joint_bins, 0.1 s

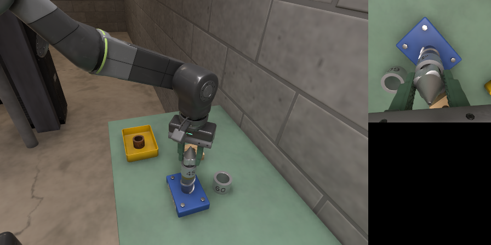R joints -11 43 72 0 65 -31, 623 45 169, 0 0 -100, -67 74 0, 37. Torso joints 485. Camera 388 -299 600, 42 68 -60, 87 -49 5

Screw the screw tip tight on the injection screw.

128 128 128 128 128 170 64 128
